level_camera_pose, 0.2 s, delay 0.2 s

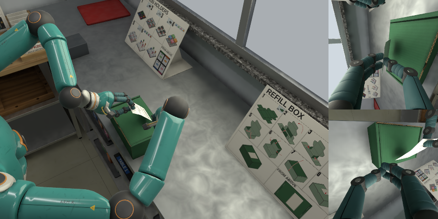R -20 782 671, -22 87 45, -43 -50 75, 0, tips 0 -2 144, 12 3 146, -12 4 145. L -133 766 757, 71 58 40, -51 82 -28, 0, tips 0 7 145, 12 -6 146, -12 -6 146. Base. Camera 948, 0 72 70, 100 0 0
R495696418478587545457450575000t500500500i500500500m500500500 L467691439571558540449582472000t500500500i500500500m500500500 B500500500

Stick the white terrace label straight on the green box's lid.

R494697420478586545457450575000i500499500m500501501 L466699439571558539449582472000t500493497i500509496m500507497
